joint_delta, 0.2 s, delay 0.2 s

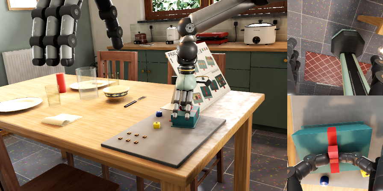R joints 94 64 -116 96 -65 0 26, 499 -416 61, 3 3 -100, -10 99 3, 12, tips 0 -17 128, 23 90 140, 0 12 131, -23 83 143. L joints -26 139 50 123 -73 41 -109, 423 237 388, 0 0 -100, 0 -100 0, 126, tips 0 76 145, 23 -74 147, 0 -74 147, -23 -74 147. Torso joints 721. Base. Camera 172 562 424, 44 -85 -28, -89 -44 -7

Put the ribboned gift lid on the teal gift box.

R486495498493514496497488t500502499i500502499m500495498r500501500 B500500500
